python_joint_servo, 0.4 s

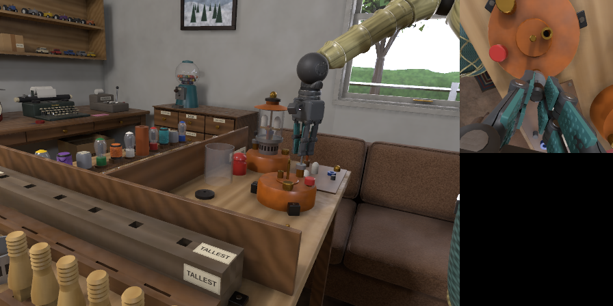R joints 143 29 42 122 -55 -59 -5, 594 -101 141, 0 -2 -100, 92 -39 1, 17. Torso joints 507. Camera 171 701 358, 64 -72 -27, -74 -68 5
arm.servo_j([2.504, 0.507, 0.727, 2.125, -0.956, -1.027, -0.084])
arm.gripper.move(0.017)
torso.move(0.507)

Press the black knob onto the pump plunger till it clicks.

arm.servo_j([2.484, 0.497, 0.713, 2.132, -0.981, -0.998, -0.069])
arm.gripper.move(0.000)
